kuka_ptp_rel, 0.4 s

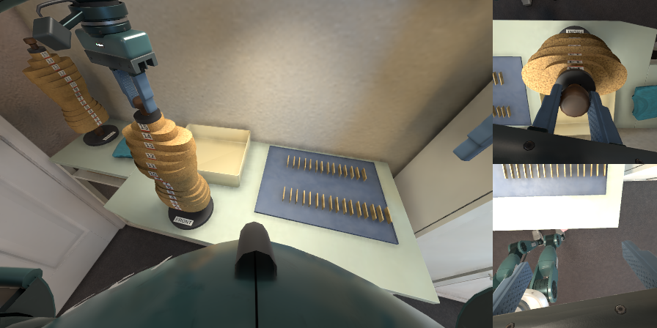R joints 0 106 30 120 -60 106 -141, 301 -358 460, 0 0 -100, 0 -100 0, 110. L joints 111 48 -86 100 108 -107 -149, 435 225 445, -1 0 -100, 41 91 0, 31. Torso joints 487. Base. Head 2 48. Camera 108 3 633, 67 2 -74, 4 -100 0

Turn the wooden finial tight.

R: PTP_REL {A1 0.01, A2 -0.15, A3 -0.07, A4 0.18, A5 -0.13, A6 -0.04, A7 0.09}
L: PTP_REL {A1 2.09, A2 0.26, A3 -2.88, A4 0.40, A5 0.82, A6 1.65, A7 33.09}
L: GRIP(46.4)
SET_torso({t1 1.1})
